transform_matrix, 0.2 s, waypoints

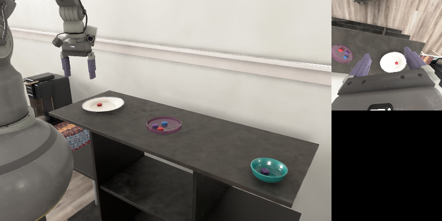R 495 63 847, 0 0 -100, 0 100 0, 94. Camera -437 -524 1137, 89 24 -38, 26 -97 -1
matrix: -1.000 0.000 0.000 0.495 0.000 1.000 0.000 0.063 0.000 0.000 -1.000 0.847; gripper: 0.094

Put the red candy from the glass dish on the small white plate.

stay
